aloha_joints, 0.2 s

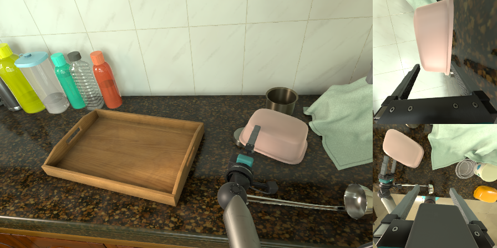R joints 110 16 -95 72 -72 97 -124, 462 -26 314, 0 0 -100, 0 -100 0, 80. L joints -2 9 14 90 85 -31 8, 516 231 65, 95 -30 -12, -9 10 -99, 80. Torso joints 301. Camera -19 311 609, 73 17 -66, 14 -99 -10
[-0.030, 0.159, 0.236, 1.575, 1.486, -0.548, 0.145, 1.00, 1.926, 0.277, -1.656, 1.249, -1.250, 1.691, -2.162, 1.00, 0.301]

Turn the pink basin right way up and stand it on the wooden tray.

[-0.021, 0.152, 0.254, 1.588, 1.556, -0.572, 0.096, 1.00, 1.926, 0.276, -1.656, 1.248, -1.250, 1.691, -2.163, 1.00, 0.301]
